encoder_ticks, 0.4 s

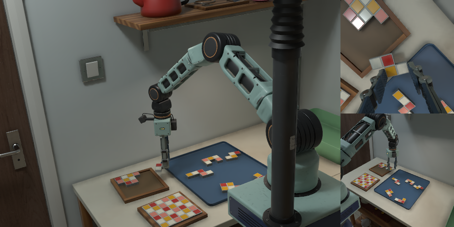R joints 3 58 17 74 -18 50 -40, 632 76 75, 0 1 -100, 85 -53 0, 48. Torso joints 413. Base. Camera -731 742 882, 82 -42 -38, -48 -87 -8
2081,2705,2239,2894,1844,2621,1590,48,413,0,0,2048

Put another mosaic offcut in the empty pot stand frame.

2018,2814,2292,2698,1787,2715,1391,38,413,0,0,2048
